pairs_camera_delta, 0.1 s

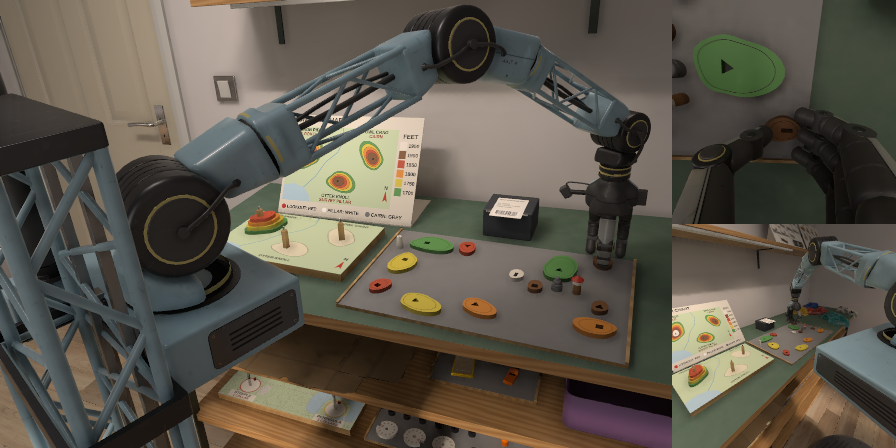R 593 61 1226, 10 90 42, 46 -42 78, 32, tips 0 -27 176, 30 22 177, 0 28 179, -30 22 177. Base. Camera 661, -9 -90 -42

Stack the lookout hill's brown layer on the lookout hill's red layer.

position x=-1 y=-7 z=-3 grip=-15 thumb thumb_x=+0 thumb_y=+8 thumb_z=-2 index index_x=+0 index_y=+0 index_z=+0 middle middle_x=+0 middle_y=-7 middle_z=-2 ring ring_x=+0 ring_y=+0 ring_z=+0 | base forward=+0 left=+0 turn_left=+0.0
